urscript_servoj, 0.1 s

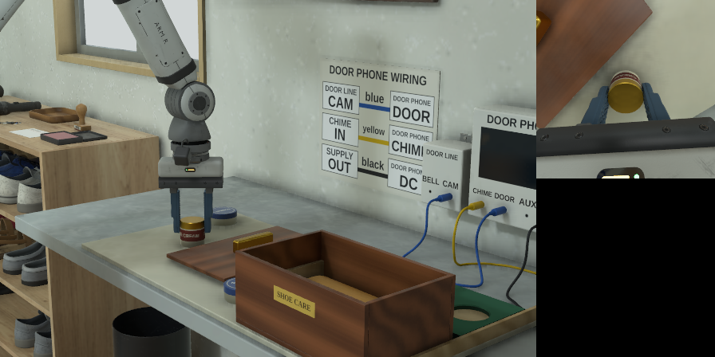R joints -10 35 118 0 27 -60, 513 79 45, 0 0 -100, -94 33 0, 43. Torso joints 574. Base. Camera 138 -1320 479, 34 91 -24, 94 -35 0
servoj([-0.1742, 0.6072, 2.0625, -0.0087, 0.4773, -1.0486])
rq_move(155)
set_torso([0.574])
set_base([0.000, 0.000, 0.0000])

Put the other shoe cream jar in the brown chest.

servoj([-0.1619, 0.5745, 2.0675, -0.0078, 0.5038, -1.0618])
rq_move(178)
